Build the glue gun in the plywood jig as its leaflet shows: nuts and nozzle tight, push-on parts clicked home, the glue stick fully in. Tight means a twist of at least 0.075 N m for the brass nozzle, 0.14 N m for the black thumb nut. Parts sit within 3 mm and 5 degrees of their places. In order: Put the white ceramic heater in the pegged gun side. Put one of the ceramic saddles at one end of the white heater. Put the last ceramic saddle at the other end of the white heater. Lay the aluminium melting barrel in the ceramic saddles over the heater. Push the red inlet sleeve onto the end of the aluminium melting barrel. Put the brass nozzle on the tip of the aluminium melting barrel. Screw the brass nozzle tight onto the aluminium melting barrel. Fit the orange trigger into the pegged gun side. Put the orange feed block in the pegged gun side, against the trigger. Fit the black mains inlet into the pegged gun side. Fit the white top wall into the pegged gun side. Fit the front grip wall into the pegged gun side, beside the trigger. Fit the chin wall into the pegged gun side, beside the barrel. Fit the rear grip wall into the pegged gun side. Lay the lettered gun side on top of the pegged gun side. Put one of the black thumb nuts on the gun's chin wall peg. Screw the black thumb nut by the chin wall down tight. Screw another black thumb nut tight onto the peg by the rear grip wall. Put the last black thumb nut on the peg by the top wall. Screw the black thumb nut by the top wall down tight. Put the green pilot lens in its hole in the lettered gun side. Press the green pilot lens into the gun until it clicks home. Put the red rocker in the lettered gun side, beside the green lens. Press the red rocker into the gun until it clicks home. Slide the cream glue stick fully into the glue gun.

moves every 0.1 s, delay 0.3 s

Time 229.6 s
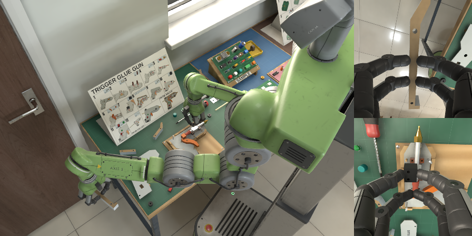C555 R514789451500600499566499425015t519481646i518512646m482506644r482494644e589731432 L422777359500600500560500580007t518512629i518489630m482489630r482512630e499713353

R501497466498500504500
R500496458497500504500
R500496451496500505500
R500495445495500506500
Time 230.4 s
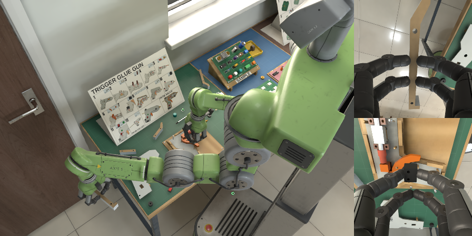C555 R514787424491599493566501425015t519481646i518512646m482506644r482494644e596731428 L422777358500600500560500580007t518512629i518489630m482489630r482512630e499714353

R501527483497500503500
R501525494
R501517499
hold
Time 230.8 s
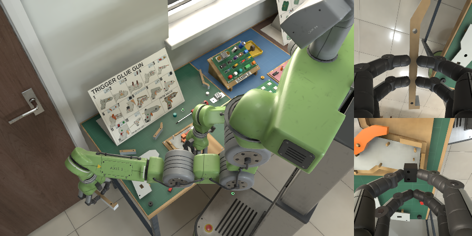C555 R514794406485598487566500425015t519481646i518512646m482506644r482494644e599733428 L422777358500600500560500580007t518512629i518489630m482489630r482512630e499714353

hold
hold
hold
R502500500
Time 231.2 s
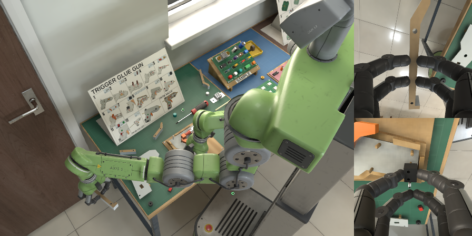C555 R514799406485598487566500425015t519481646i518512646m482506644r482494644e599735428 L422777358500600500560500580007t518512629i518489630m482489630r482512630e499714353

R503500499499501500500
R503502499
R502503499500500500500
R501504500
R500503501
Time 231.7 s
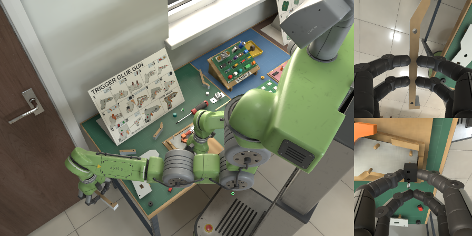C555 R514799406484598486566500425015t519481646i518512646m482506644r482494644e600735428 L422777358500600500560500580007t518512629i518489630m482489630r482512630e499714353

R500503502
R500503501
R501504501t500510497i500484493
R502504500
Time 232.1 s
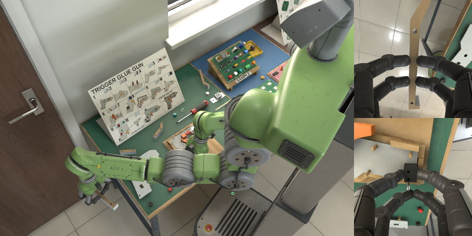C555 R514801406485598486566500425015t519482646i518512647m482506644r482494644e600735428 L422777358500600500560500580007t518512629i518489630m482489630r482512630e499714353

R502503500
hold
hold
Rt500507497i500490496m500494497r500506497
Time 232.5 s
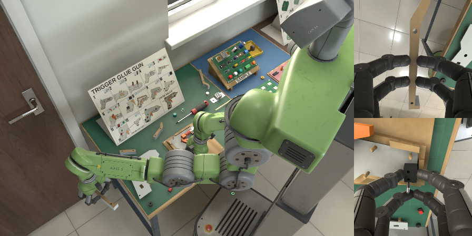C555 R514802406485598486566500425015t519481647i518512646m482506644r482494644e599735428 L422777358500600500560500580007t518512629i518489630m482489630r482512630e499713353

R501501501t500502499i500498499m500498499r500502499
Rt500499500i500501500m500501500r500499500 Lt500496499i500511493m500512491r500489495
Rt500499500i500501500m500501500r500499500
R502501500t500498500i500502500m500502500r500498500
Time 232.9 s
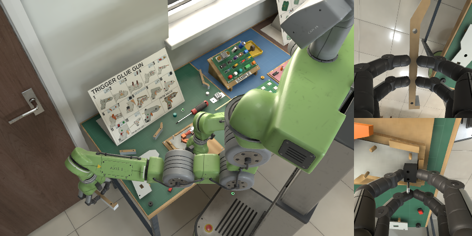C555 R514802406485598486566500425016t519480647i518512646m482506644r482494644e599735428 L422777358500600500560500580007t518512629i518489630m482489630r482512630e499713353

Rt500498500i500503501m500502500r500498500 L503499502500501500500
Rt500496500i500505501m500504500r500496500 L510500510500506500500
R502498501t500498500i500506501 L519501519500511500500
R502487501t500500499i500506501 L528502528499516500500
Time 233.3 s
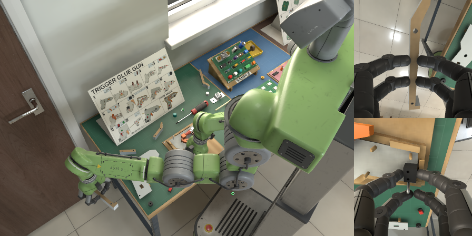C555 R514802406485598486566500425019t519478647i518513645m482509645r482492645e599735428 L422777359500600500560500580007t518512630i518489630m482489630r482512630e499714353

R501475504500502500500t500504500i500503501m500507502r500493502 L534503535499520499500
R499470517500511498500t500505500i500500501 L540504541499523498500
R498474533500520496500t500505500 L543504545499526498500
R496484549501527495500t500502499i500496499m500498499r500501499 L546505548499527498500
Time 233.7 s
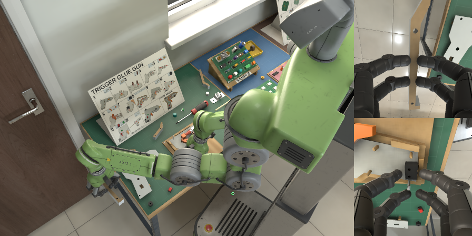C555 R514797407484598487565500424025t519477646i518518646m482513645r482487645e600734428 L432778370500600499576501565007t518512630i518489630m482489630r482512630e508716356

R496495560502531495500t500502500i500499500m500501500r500499500 L546505549500528498500
R497501565502533496500 L546506549500528498500e521506506
R499503566502534496500 L546506549500528497500e517506507
R503503566503535497500 L546505548500528497500e513504508
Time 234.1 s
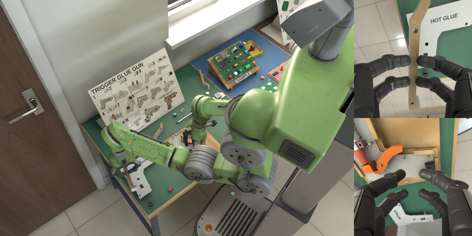C555 R513790422486599491540497408019t519482646i518517646m482516646r482484646e599732428 L448780386501600497593501536007t518512630i518489630m482489630r482512630e518718359

R508503566504535498500 L546505548500528497500e510502509
R514503565504534498500 L547506549500528497500e508502511
R518502564504534499500e496499504 L547505550501528497500e505503514
R519502564504534500500e495500509 L546505549501528497500e502501509
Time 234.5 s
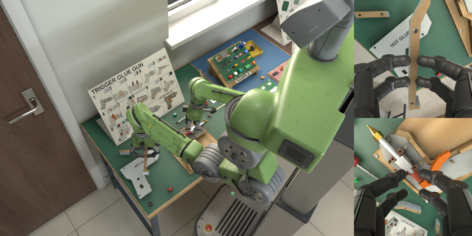C555 R513791453489599500486499401018t519483647i518517647m482518646r482483646e594731431 L469782409502600495600498491007t518512630i518489630m482489630r482512630e527720362

R520502564505534500500 L546505548501528496500
R520502564505534501500 L544505548500527496500
R520502563505534502500 L542506546501526497500
R520502561505533503500 L537510540501523497500
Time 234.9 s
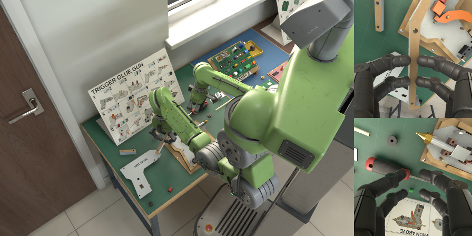C555 R521792480493599509441503419018t519483647i518517647m482518646r482483646e591731435 L488785429503600494588494453007t518512630i518489630m482489630r482512630e529721369

R519501558505532503500 L531513532501519497500
R518501552505528503500 L520517520501513498500
R515501545505524503500 L511519510501508499500
R512501535505520502500 L504513503
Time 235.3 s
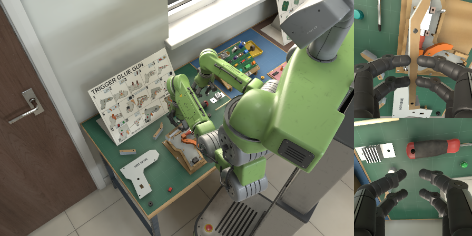C555 R528794503495599516413504450018t519483647i518517647m482518646r482483646e588730440 L502788445505600492570491429007t518512630i518489630m482489630r482512631e530720377

R508500526504515502500 L501505500
R505499515502508501500 Lt500495497i500510494m500512493r500488494
R502499505501503501500 L500499499501500500500
L500499499
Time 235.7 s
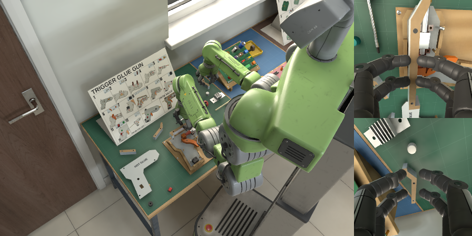C555 R534794521498598522402503481018t519483647i518517647m482518646r482483646e585730447 L506794449505600492562491422007t518512630i518489630m482489630r482512631e530722382

hold
hold
hold
R499499498 L500500498
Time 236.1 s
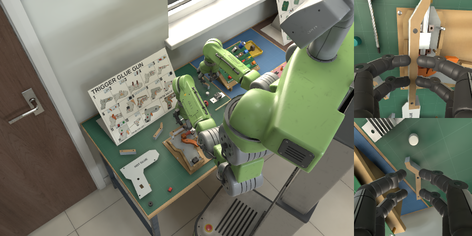C555 R534794524498597523401501486018t519483647i518517647m482518646r482483646e585730449 L506794449505600493562491422007t518512630i518489630m482489630r482512631e530723382

L499500498
hold
R500499498
hold
hold
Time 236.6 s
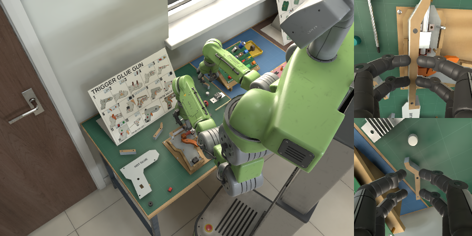C555 R534794523498597523401501486018t519483647i518517647m482518646r482483646e585730449 L506795449505600493562491422007t518512630i518489630m482489630r482512631e530723382

L501499499500500499500
L501499499499500496500
L500500499498499496500
L500503499
L500505499
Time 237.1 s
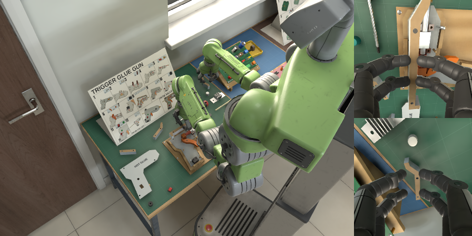C555 R534794523498597523401501486018t519483647i518517647m482518646r482483646e585730449 L506794449507599492562489422007t518512630i518489630m482489630r482512631e529722382

L500506499
L500505499
L501505498
L501505499
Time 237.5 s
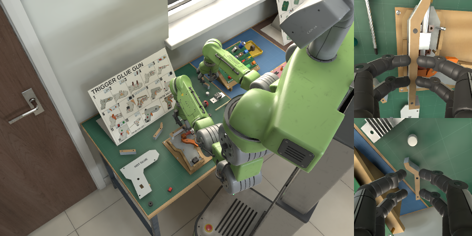C555 R534794523498597523401501486018t519483647i518517647m482518646r482483646e585730449 L506796449509599491562487423007t518512630i518489630m482489630r482512631e529722384

L500505499
L500505499
L500505499
L501505498
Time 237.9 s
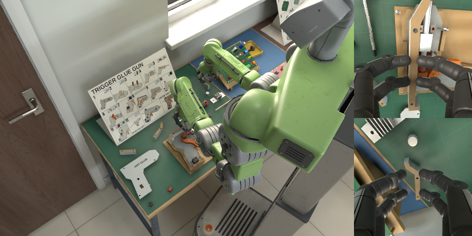C555 R534794523498597523401501486018t519483647i518517647m482518646r482483646e585730449 L506799449509599491562487423007t518512630i518489630m482489630r482512631e528723384

L502505497
L502505498
L501505498
L501505499
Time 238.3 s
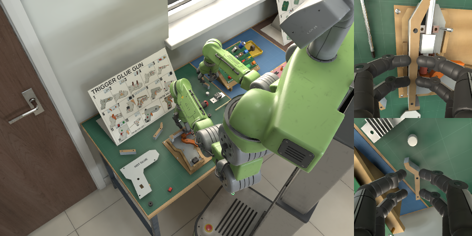C555 R534794523498597523401501486018t519483647i518517647m482518646r482483646e585730449 L506801449509599491562487423007t518512630i518489630m482489630r482512631e529724384

L500505499
L500504499
hold
hold
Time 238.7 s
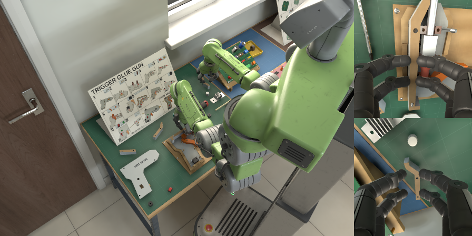C555 R534794523498597523401501486018t519483647i518517647m482518646r482483646e585730449 L506803449509599491562487423007t518512630i518489630m482489630r482512631e528725384

hold
Lt500497499i500505498m500506497r500494497
L500501499t500499500i500501500m500501500r500499500
Lt500501500i500499500m500499500r500501500
Lt500502500i500498500m500498500r500502500
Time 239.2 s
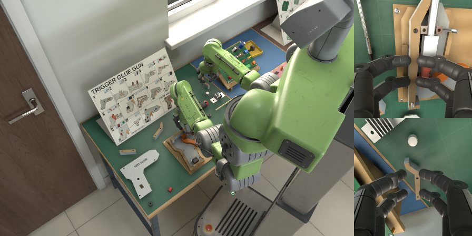C555 R534794523498597523401501486018t519483647i518517647m482518646r482483646e585730449 L506803449509599491562487423007t518512630i518489630m482489630r482512631e528725384

L500500498t500503500i500497500m500497500r500502500
L500498498
Re500499501 L500487499t500501500r500502501e500500498
L497476498501501500500t500501500i500497500m500498500r500503500
L485472493501505500500t500503500i500496500m500496500r500504500
L471477487502508500500i500496500
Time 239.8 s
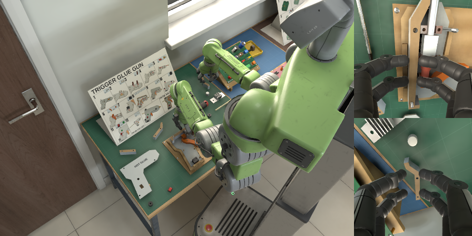C555 R534794523498597523401501486018t519483647i518517647m482518646r482483646e585729449 L506802449509599491562487423013t518515630i518487630m482486631r482514631e528725384

L456489482502511501500
L447502478502513501500
L443509477503515502500
L442512477503515502500
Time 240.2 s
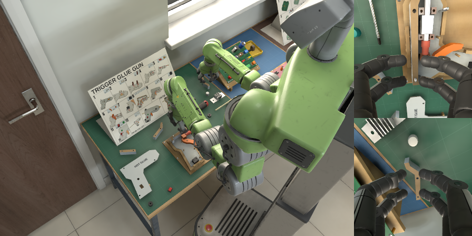C555 R534794523498597523401501486018t519483647i518517647m482518646r482483646e585729449 L498793446508599493556490417019t518518630i518483630m482482631r482518631e527723381

L442513476503515502500
L442512476503515503500
L444512476503514503500
L448511478502513503500
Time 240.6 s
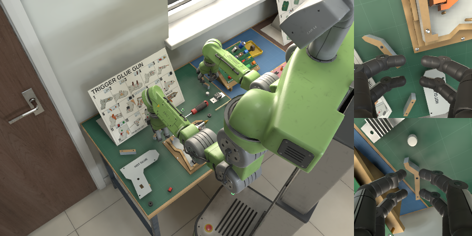C555 R534794523498597523401501486018t519483647i518517647m482518646r482483646e585729449 L474797436506600495537493407020t518518630i518482630m482482631r482518631e520725379

L453510481502512503500
L460508484502511503500
L468506487502508503500
L476504490501506502500
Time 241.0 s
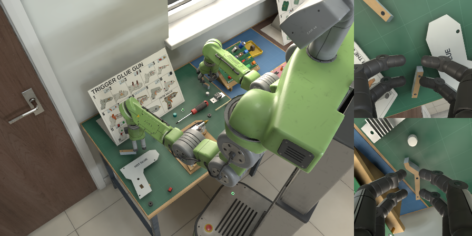C555 R534794523498597523401501486018t519483647i518517647m482518646r482483646e585729449 L449803426503600498516498401020t518518630i518482630m482482631r482518631e506726379

L487502494
hold
hold
L501499500500500501500
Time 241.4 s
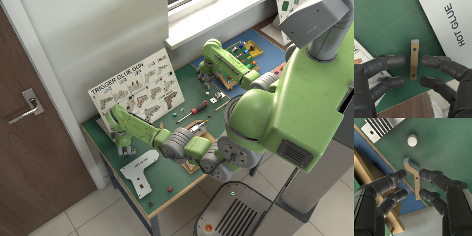C555 R534794523498597523401501486018t519483647i518517647m482518646r482483646e585729449 L438805422501600500507500400020t518518630i518482630m482482631r482518631e499724379

Re498493501 L501500500e499493501
L501505499501501501500
L501509499
R501500499 L501511499
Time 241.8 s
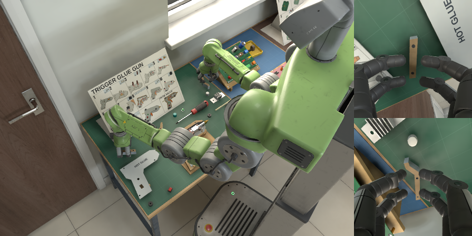C555 R534794523498597523401501486018t519483647i518517647m482518646r482483646e585729449 L438805422500600500507500400020t518518630i518482630m482482631r482518631e499724379

L500507500500500501500
L501505500
L501503499
hold
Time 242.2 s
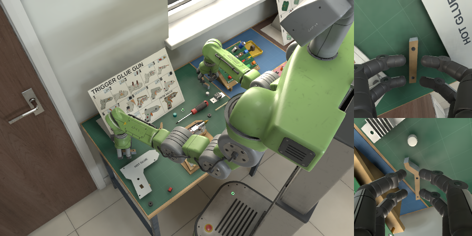C555 R534794523498597523401501486018t519483647i518517647m482518646r482483646e585728449 L438809422499600500506500400020t518518630i518482630m482482631r482518631e499723380

hold
Lt500496500i500502500m500503500r500497500
Lt500494500i500505500m500505500r500495500
Lm500505500r500495500
Lt500497500i500505500m500505500r500495500
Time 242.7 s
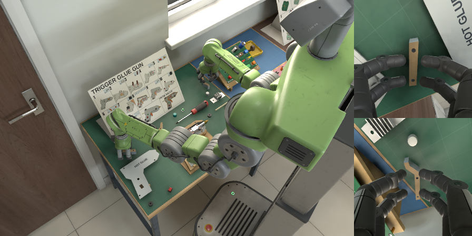C555 R534794523498597523401501486018t519483647i518517647m482518646r482483646e585728449 L438810422499600500506500400020t518518630i518482630m482482631r482518631e499724380

Lt500498501i500505500m500505500r500495500
Lt500502500i500500501m500505500r500498500
Lt500500499i500503498m500503498r500496498
Lt500496497i500507495m500507495r500492495
